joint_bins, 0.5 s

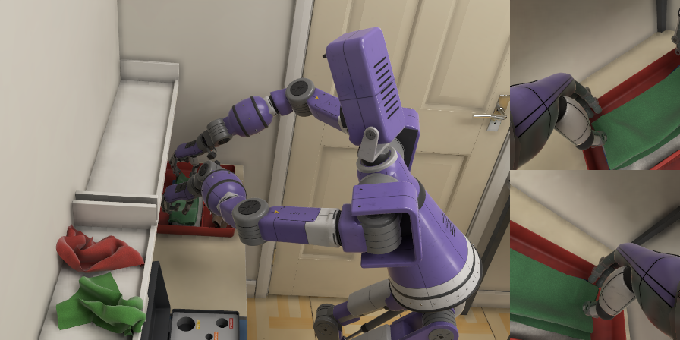R joints 119 44 -121 68 64 -29 48, 675 -324 62, 4 -8 -100, 100 0 4, 32, tips 15 23 124, 24 70 126, 7 71 125, -10 40 66. L joints 101 -4 -91 55 36 -61 82, 642 -126 66, 5 -14 -99, -100 -9 -3, 31, tips 15 -24 124, 24 -70 125, 6 -70 125, -10 -40 66. Torso joints 375. Base. Camera 242 1267 1305, 10 -80 -59, -98 -19 9

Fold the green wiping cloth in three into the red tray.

129 123 129 120 135 127 120 87 128 128 128 128 128 128 128 128 128 128 128 128 130 127 131 122 131 130 122 82 128 128 128 128 128 128 128 128 128 128 128 128 128 128 128 128
